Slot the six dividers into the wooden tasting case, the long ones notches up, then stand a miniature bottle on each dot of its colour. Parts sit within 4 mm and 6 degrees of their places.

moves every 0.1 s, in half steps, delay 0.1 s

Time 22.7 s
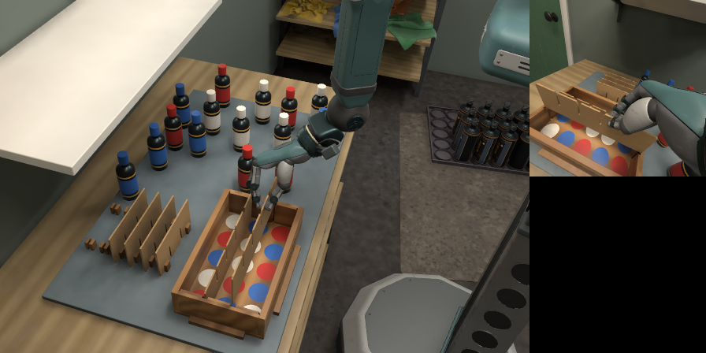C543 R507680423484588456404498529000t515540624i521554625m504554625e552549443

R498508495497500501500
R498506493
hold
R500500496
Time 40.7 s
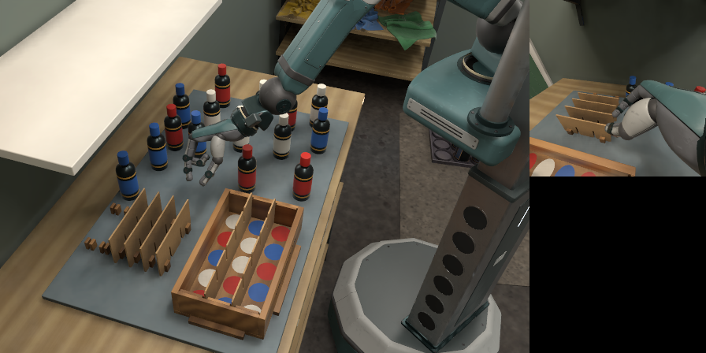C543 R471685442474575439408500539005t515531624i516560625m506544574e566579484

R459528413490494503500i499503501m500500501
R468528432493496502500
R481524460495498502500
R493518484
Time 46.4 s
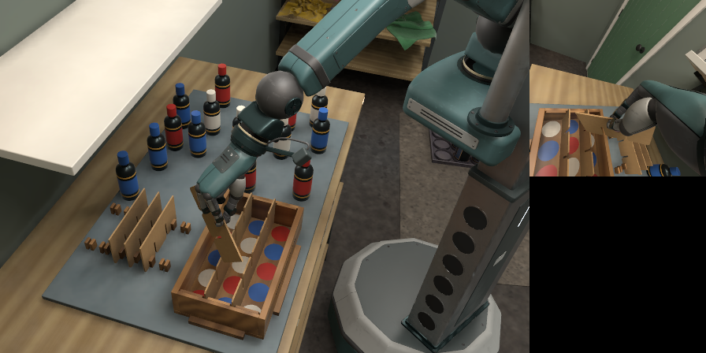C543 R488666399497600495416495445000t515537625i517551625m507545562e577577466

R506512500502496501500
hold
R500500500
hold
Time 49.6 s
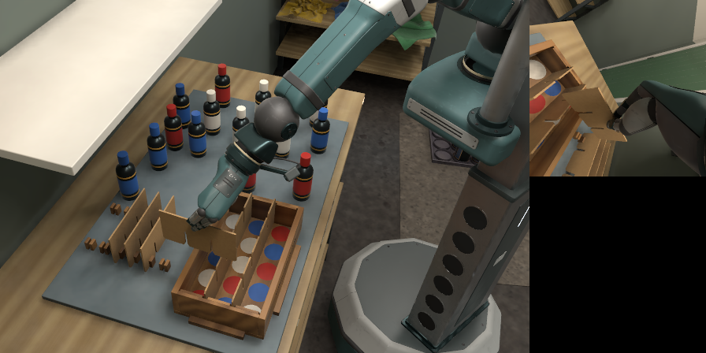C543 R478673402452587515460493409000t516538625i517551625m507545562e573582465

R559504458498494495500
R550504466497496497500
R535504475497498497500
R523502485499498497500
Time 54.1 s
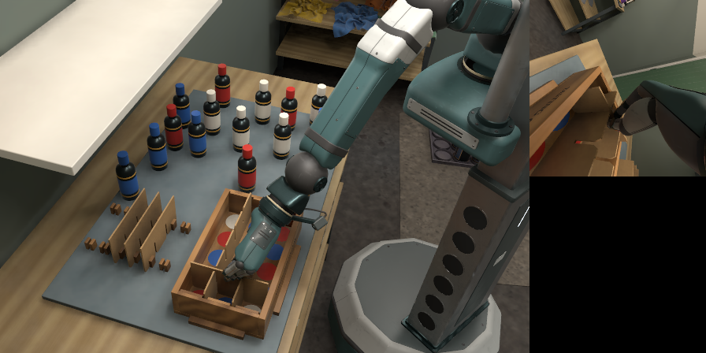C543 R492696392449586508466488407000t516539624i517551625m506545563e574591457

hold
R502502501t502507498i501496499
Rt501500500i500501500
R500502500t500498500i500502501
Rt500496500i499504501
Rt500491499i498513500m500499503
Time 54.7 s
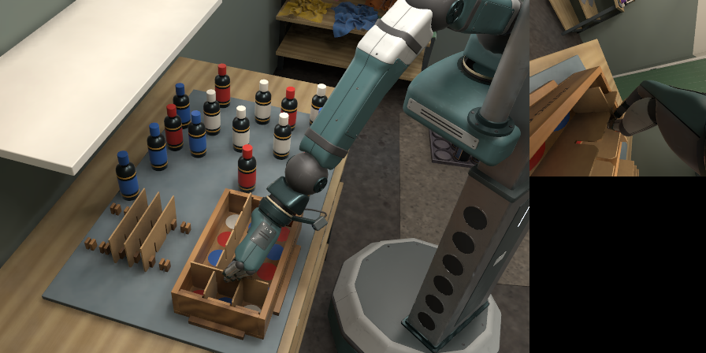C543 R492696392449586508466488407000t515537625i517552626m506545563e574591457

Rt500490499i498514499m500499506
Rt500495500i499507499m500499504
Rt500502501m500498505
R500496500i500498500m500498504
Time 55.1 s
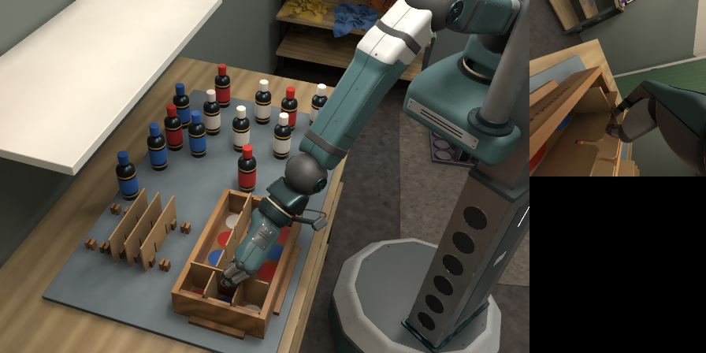C543 R492696392449586508466488407010t515528624i515564625m507544568e574591457

R500482500t500503500
R499468502m500500502
R493464508493510495500i500499500m500501502
R483468517485520488500
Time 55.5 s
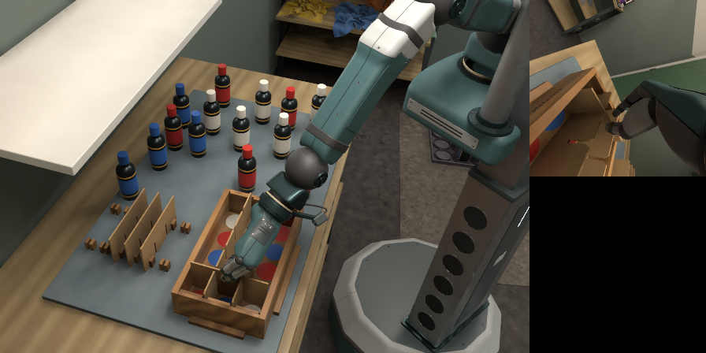C543 R491692393449586507466488407005t515532624i515562625m507542572e575589457

R475474520481526484500
R474480522479526483500m500501501
R474486524478528485500
R473488526478528485500
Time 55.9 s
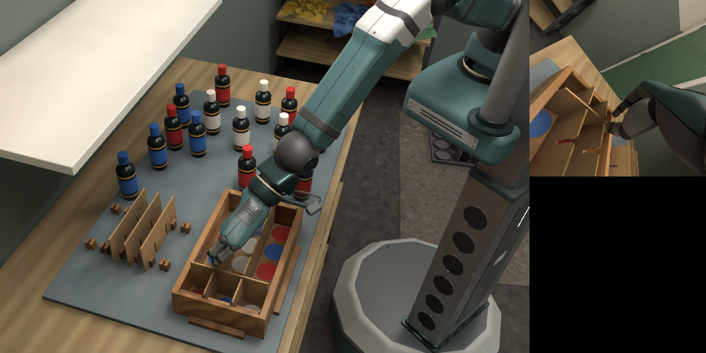C543 R487687397460592503448480417005t515532624i515562626m507543573e574586460

R471490525478528485500
R471492525478528485500
R473494526478528485500
R472496528477528487500
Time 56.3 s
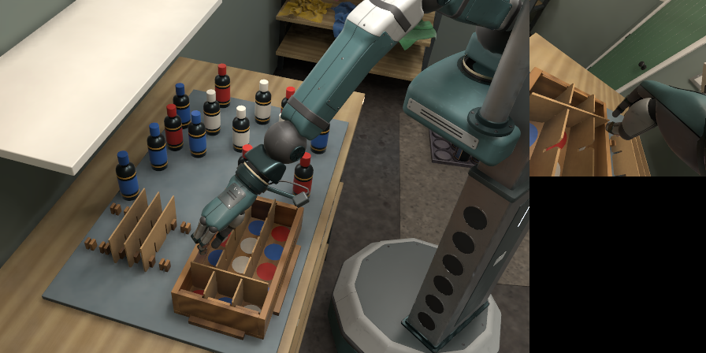C543 R482686401470595495430475434005t515532624i515562626m507543574e572586464

R471498530477528487500
R472500528477528487500
R470502529477528487500
R470502529477528487500
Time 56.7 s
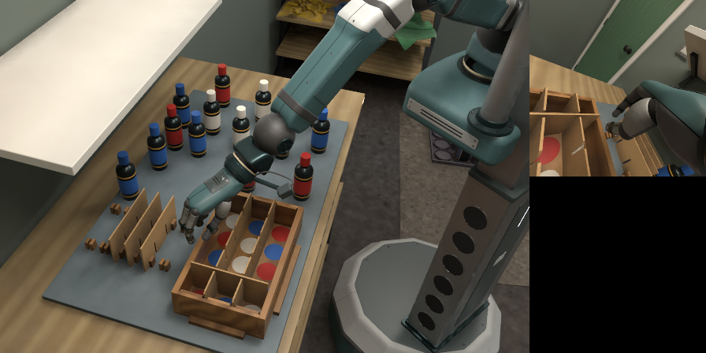C543 R477685406477596485417473451005t515532624i515562626m507543574e569587467

R471504530475528488500
R471504530475528488500
R471506530476526489500
R471506530476526489500
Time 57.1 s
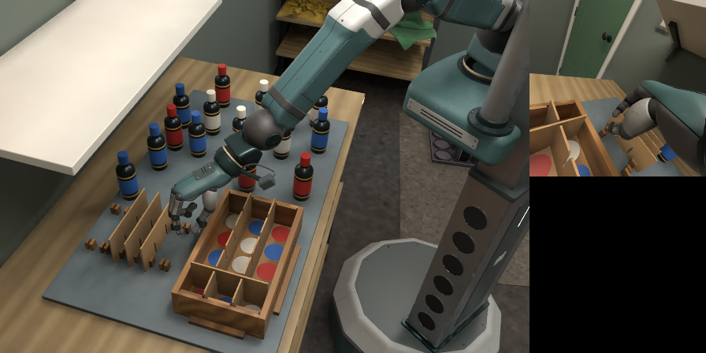C543 R470686412482594470406475477005t515532624i515562626m507543574e566589469

R471508530475528488500
R471508530475528488500
R471508532475528488500
R471508532474526490500
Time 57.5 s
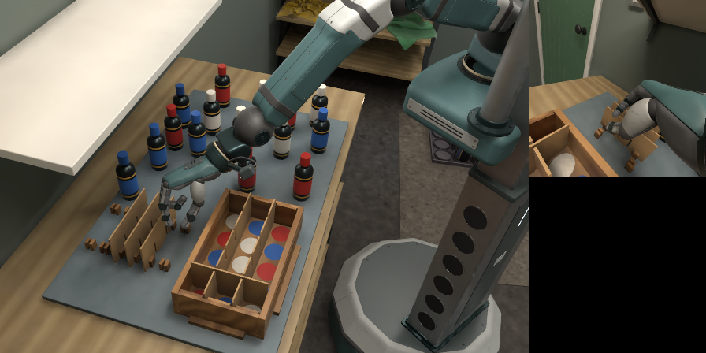C543 R464688417483589457402481500005t515532624i515562626m507543574e563592472

R471508532474526490500
R471508532474526490500
R473508530474526490500
R473508530476526491500
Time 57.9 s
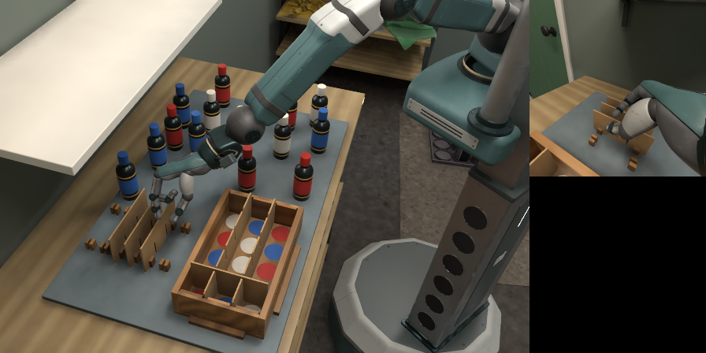C543 R458689423480581444403491522005t515532624i515562626m507543574e561596475

R478512524479520492500
R485516518485514494500
R491516512493508497500
R496514505
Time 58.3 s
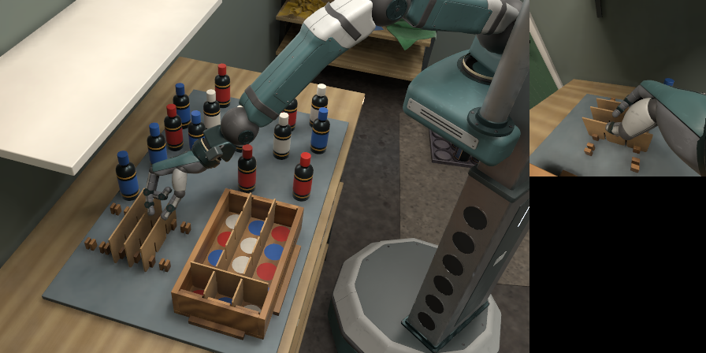C543 R454692427476574437406500535005t515532624i515562626m507543574e558599477

R499508502
hold
hold
hold
hold
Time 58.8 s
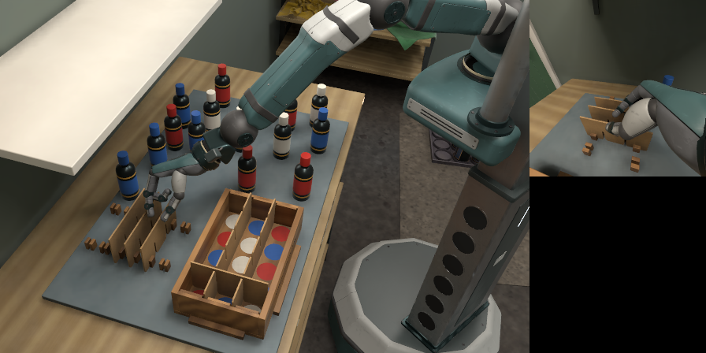C543 R454693427476574437407500536005t515532624i515562626m507543574e558601477

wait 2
R500510500499500502500
R502522501t500504500i501495500
R502528501
R500526500t500504500i501494500
R500514500t500504500i500494500
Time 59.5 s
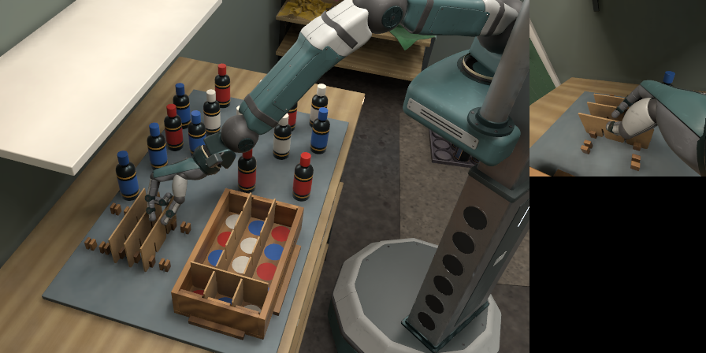C543 R454696427475573437407499536003t515534624i516560626m507543574e557604477

R500506500t500504500i500495500
Rt500504500i501495499
Rt500501500i501497499
Rt500503498i501494498
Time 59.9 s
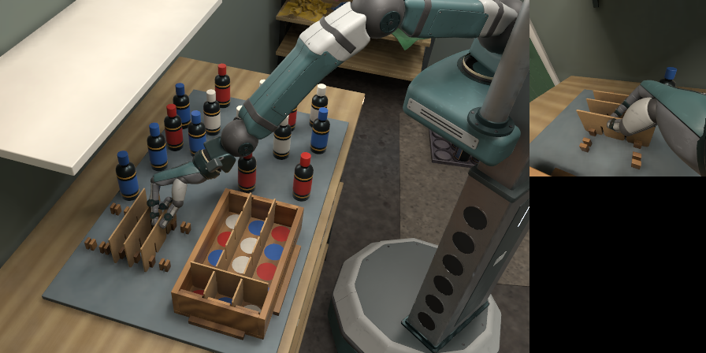C543 R454699427475573437407499536000t515538624i516554626m507543574e557605476

Rt500508497i501491497m500500497
Rt501508497
Rm500500497
Rm500500497
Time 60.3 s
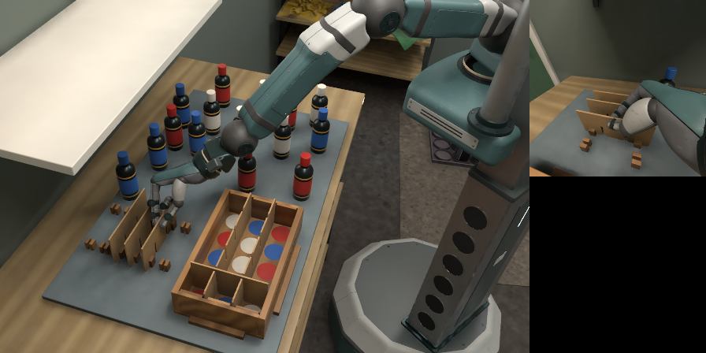C543 R454699427475573437407499536000t515538624i517552625m507544572e557605476

Rm500500497
Rm500500497
hold
R502496501m500500497
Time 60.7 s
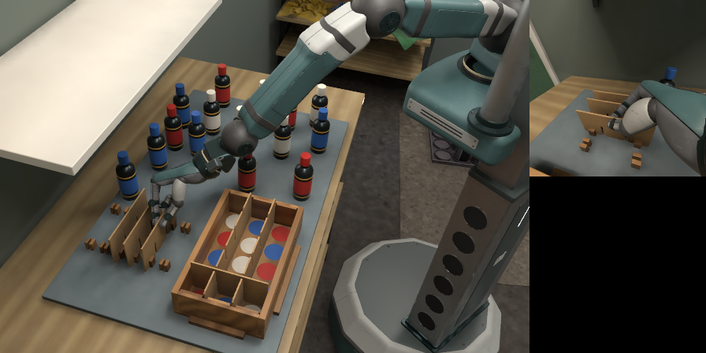C543 R454699427475573437407499536000t515538624i517552625m507544568e557605476

R502486501
R502472501
R508460497504496501500m500501497
R514450492508492501500
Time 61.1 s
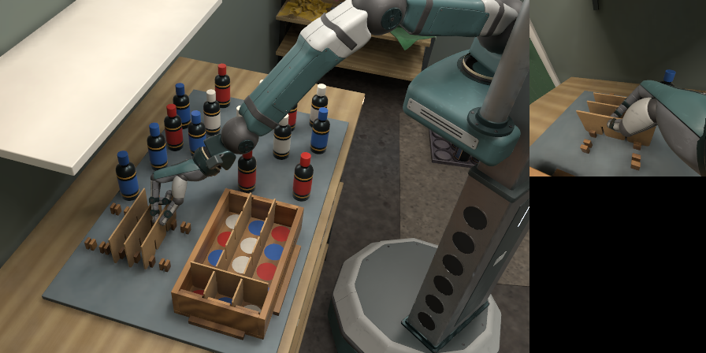C543 R454696427475573437407499536000t515538624i517552625m507544565e557603477

R527442487517484500500
R536438484523478500500
R542436480527476502500
R545436479527474502500
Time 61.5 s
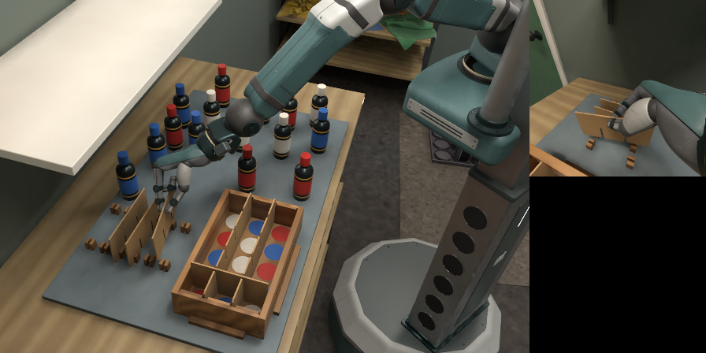C543 R459685425480580443404495526000t515539624i517552626m507545563e562592477

R545436479527474502500
R543436478527472502500
R543438478525472503500
R543440478525472503500
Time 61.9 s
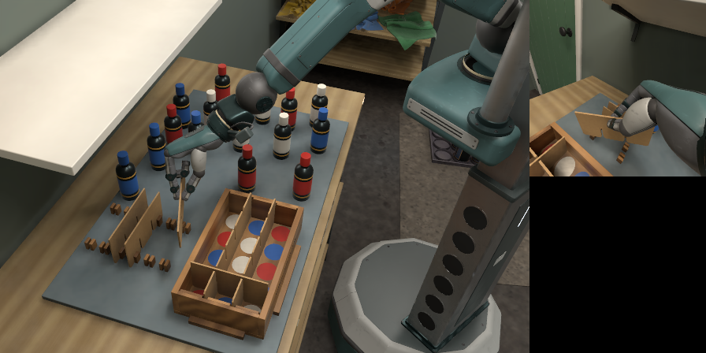C543 R468672422488589456401490506000t515539624i517552626m507545563e569580476

R543448478525472503500
R543456478525472501500
R543470478525472501500
R542480480523470502500
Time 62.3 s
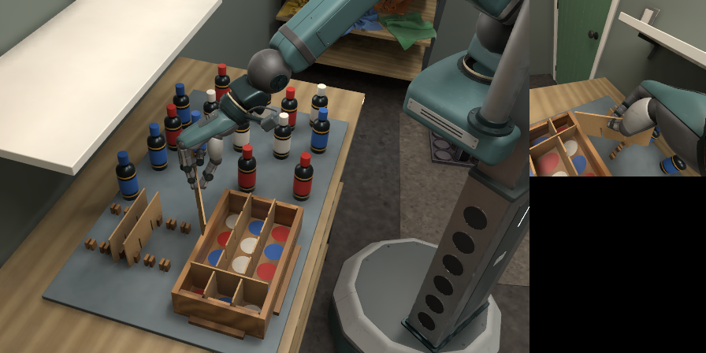C543 R477662418494596471402488483000t515539624i517552626m507545563e576571476

R542494480522470504500
R542506480522470504500
R540518479523470502500
R538526480521472502500
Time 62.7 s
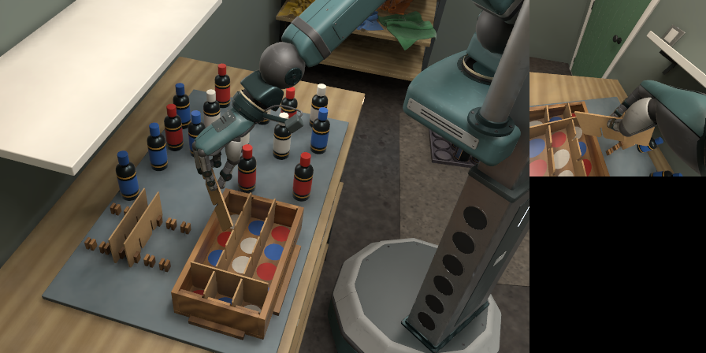C543 R486660415495599487408491461000t515539624i517552626m507545563e580568475

R532532484516476502500
R524528488512482502500
R516522493506490500500
R508516497502496501500
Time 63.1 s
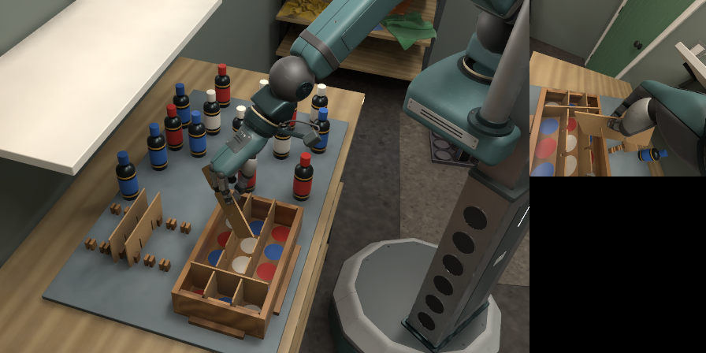C543 R492666412495600499417495445000t515539624i517552626m507545563e580569472

R503508499500498500500
hold
hold
R500500500500500500500
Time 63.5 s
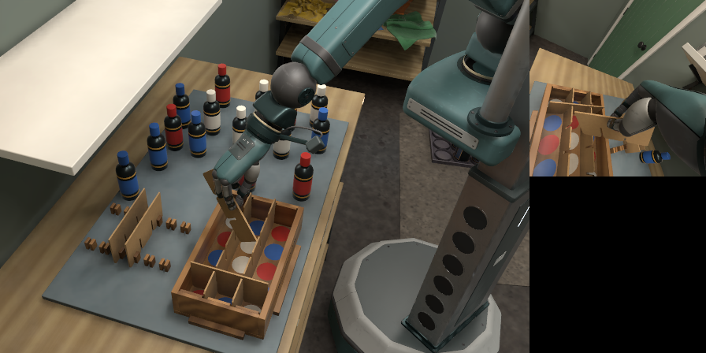C543 R493668412495600500418496443000t515539624i517552626m507545563e580570471

hold
hold
hold
hold
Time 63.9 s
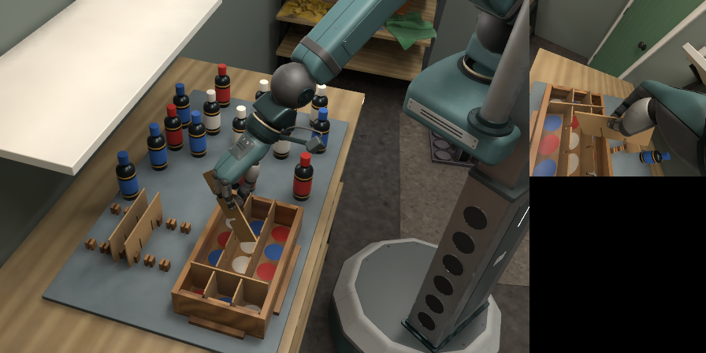C543 R493668412495600500418496443000t515539624i517552626m507545563e580570471

hold
hold
hold
hold
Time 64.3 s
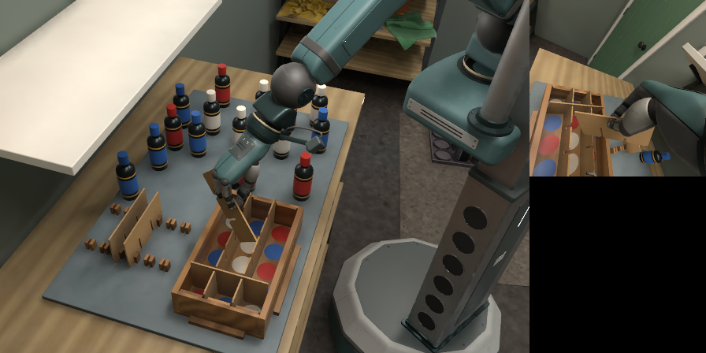C543 R493668412495600500418496443000t515539624i517552626m507545563e580570471

hold
R502506501499498504500
R501514503497498507500
R501522503496498509500
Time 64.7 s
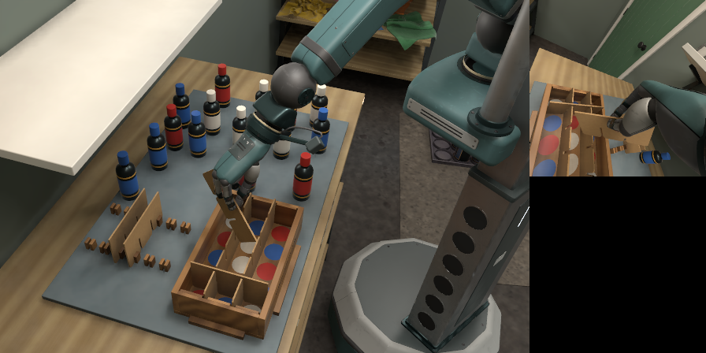C543 R493668412494600500418495443000t515539624i517552626m507545563e580570471

R501522503498496510500
R498514506502492511500
R495504509508488512500
R490500513512484513500
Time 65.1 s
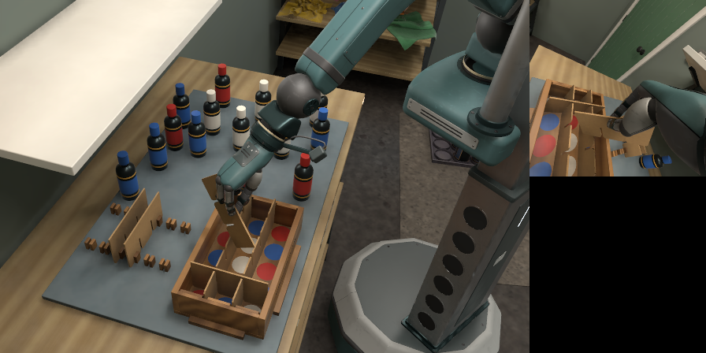C543 R493672412487599498421488440000t515539624i517552626m507545563e579570471

R486500514515482517500
R483502515515480517500
R483504515515480517500
R482506514514482518500
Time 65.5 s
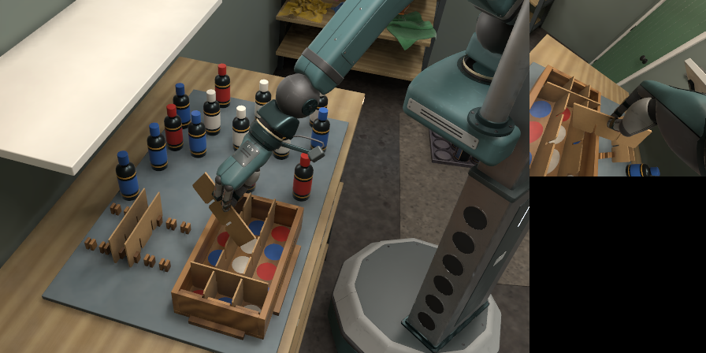C543 R490672415477597505429487431000t515539624i517552626m507545563e579571472

R480506512514482520500
R480510512514482520500
R481512510514482520500
R479514509513484522500
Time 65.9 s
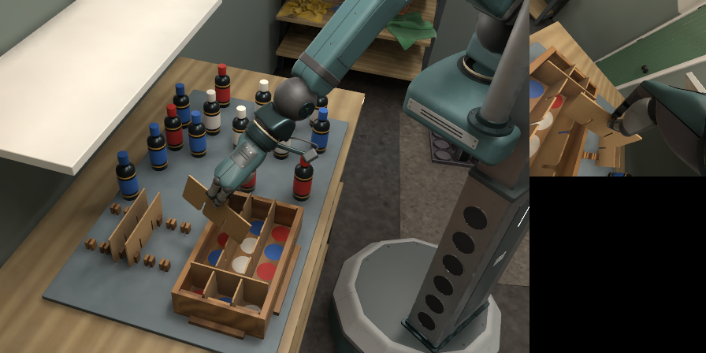C543 R485674418462592512442486419000t515539624i517552626m507545563e577572472

R477516508512484524500
R478518507512486524500
R480518507511488521500t502507498i501493498
R483516504508490518500
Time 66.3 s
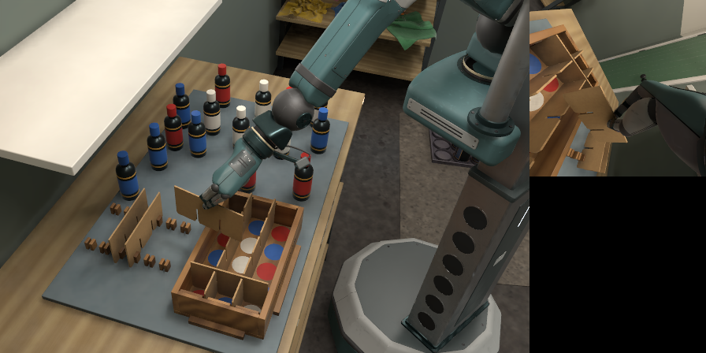C543 R480677420446583515454486412000t515539624i517552626m507545563e575575471

R489510502506494513500
R495490502503496508500
R503472499
R523470485500496500500
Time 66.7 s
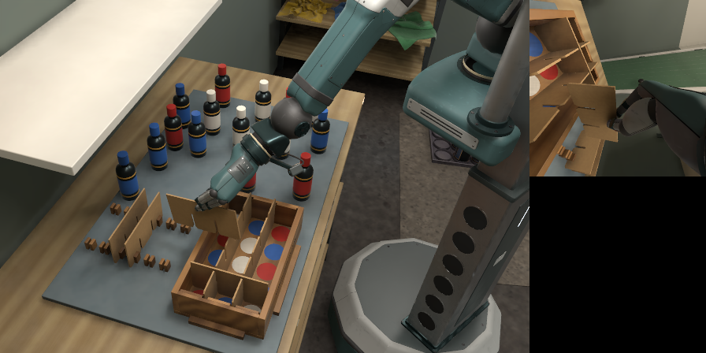C543 R477678420437576515461486409000t516539624i516552626m507545563e573578471

R545480468499492497500
R557494458499490497500
R561502453499490497500
R560506457499490497500
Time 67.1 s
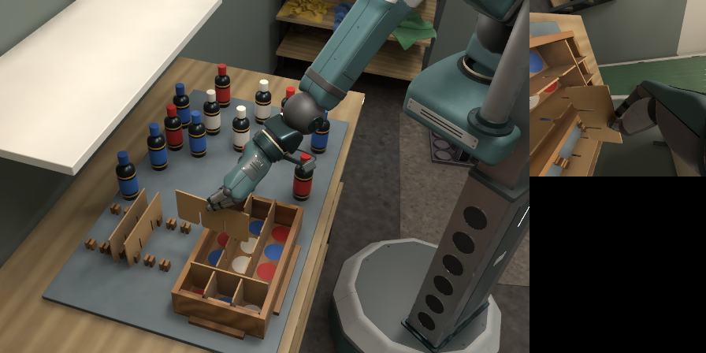C543 R485674414437577512465486407000t516539624i516552626m507545563e578573470

R551504462500490500500
R536502473500492500500
R521502485
R509502493
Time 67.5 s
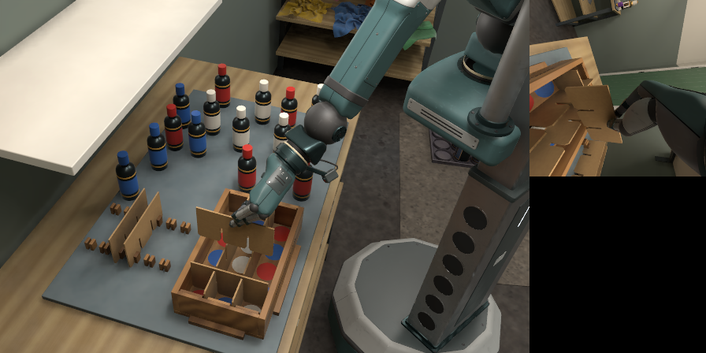C543 R495675407437577508471486405000t516539624i516552626m507545563e581571467

hold
hold
hold
hold
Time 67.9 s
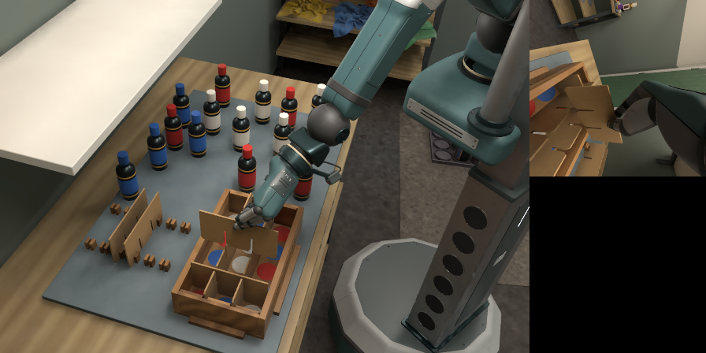C543 R496675406437577507471486405000t516539624i516552626m507545563e582571466

hold
hold
hold
R501502498502498501500
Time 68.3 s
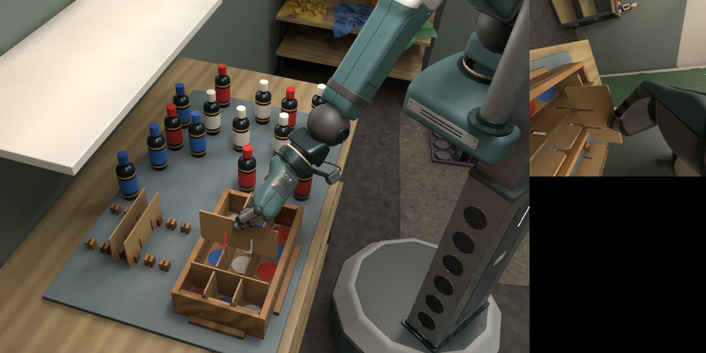C543 R496675406437577507471486405000t516539624i516552626m507545563e582571466

R501502496
R502502494502498501500
R501502496503498499500
R501506498
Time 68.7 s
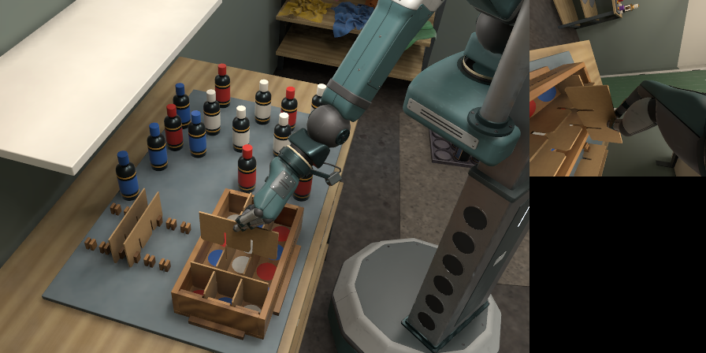C543 R496675405437577507472486405000t516539624i516552626m507545563e582572466

R500508500
R500512500
R500514500
R502516501
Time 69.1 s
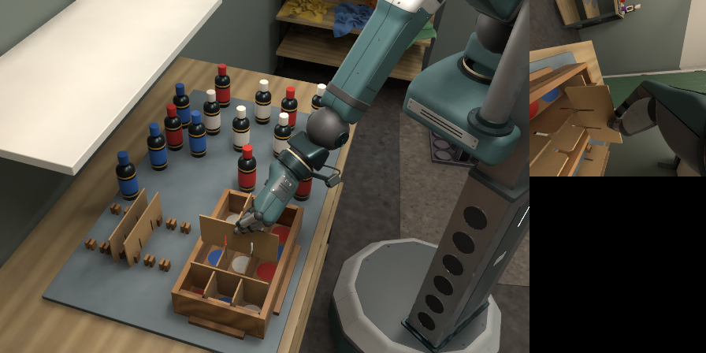C543 R496677405437577508473488405000t516539624i516552626m507545563e581573465

R502518501
R502520501
R500522500
R500522500
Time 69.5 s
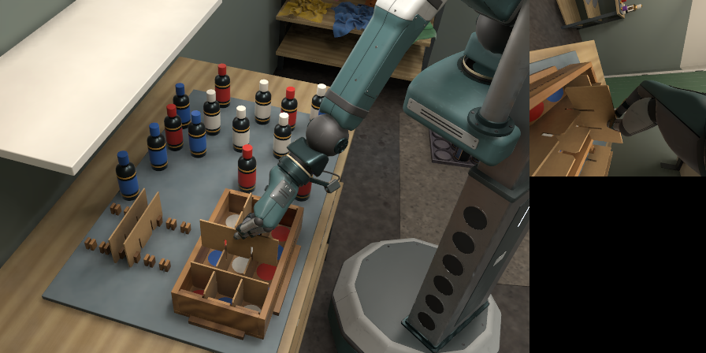C543 R496681405437577508473488405000t516539624i516552626m507545563e580575464

R499524502
R501522503
R502522501
R502522501
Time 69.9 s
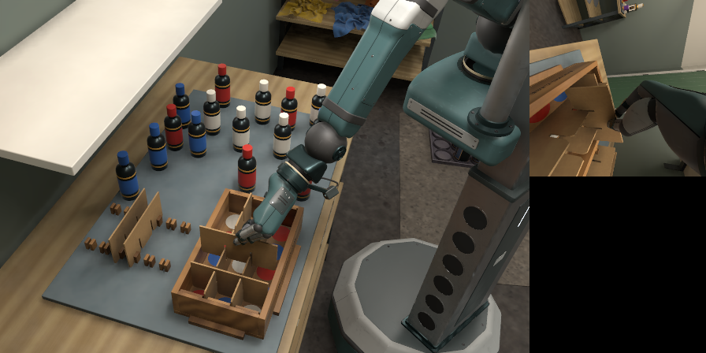C543 R496685405437577508473488405000t515539624i516552626m507545563e578577463

R499520502
R499516502
R500514500
hold
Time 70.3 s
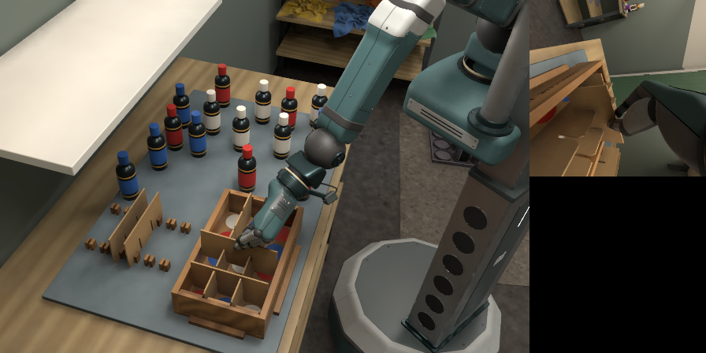C543 R496688405437577508473488405000t516539624i516552626m507545563e577580462

R500506500
hold
hold
hold
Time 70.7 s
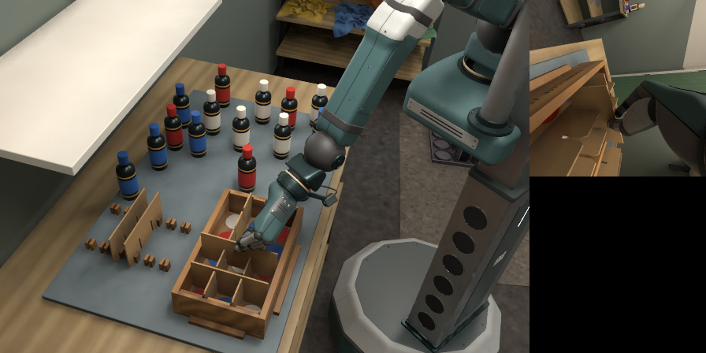C543 R496690405437577508473488405000t516539624i516552626m507545563e577581462

hold
hold
hold
hold
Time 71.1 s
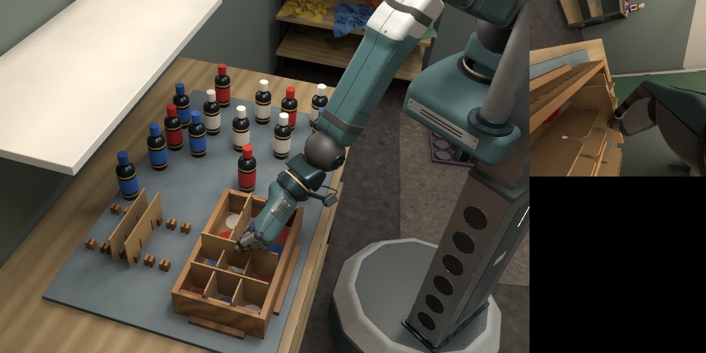C543 R496690405437577508473488405000t516539624i516552626m507545563e577581462

hold
hold
hold
R499508502
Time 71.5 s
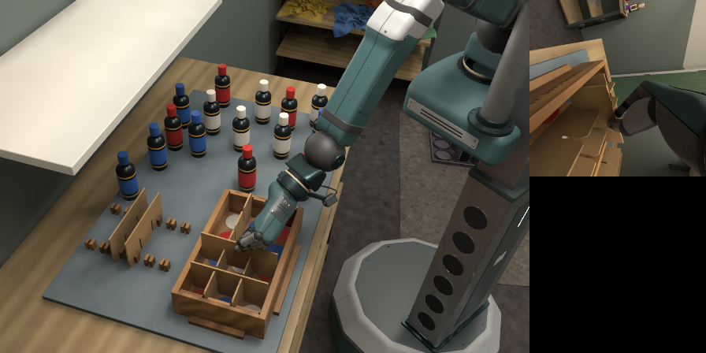C543 R496690405437577508473488405000t516539624i516552626m507545563e577581462

R499516502t502511496i502489495
R499520502t502512496i502488495
R500522500t502513496i503487495
R500522500
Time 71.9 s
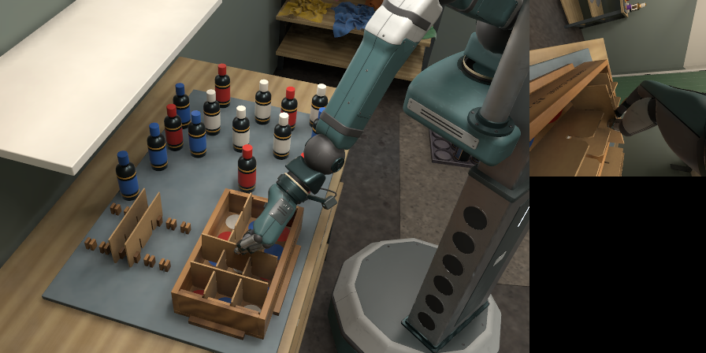C543 R496692405437577508473488405000t516539624i517552625m507545563e576582462

R502522501i502486495
R502518501
R502514501
R500508500
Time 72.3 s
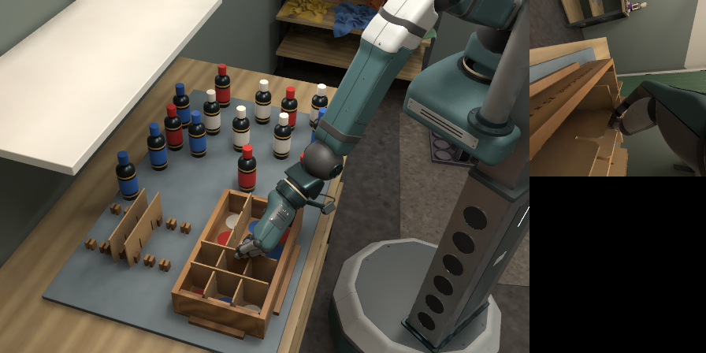C543 R496696405437577508473488405000t516540624i518552626m507545563e575585461

hold
hold
Rt501506498i501493498
R500502500t500501500i500501500
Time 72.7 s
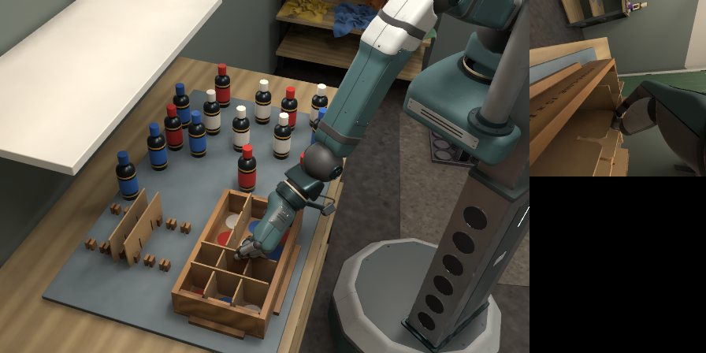C543 R496697405437577508473488405000t515540624i516552626m507545563e574585460

Rt500498500i500502500
R500500500t500496500i499504500
Rt500492500i498514501m500499503
Rt501492500i498516500m500499506
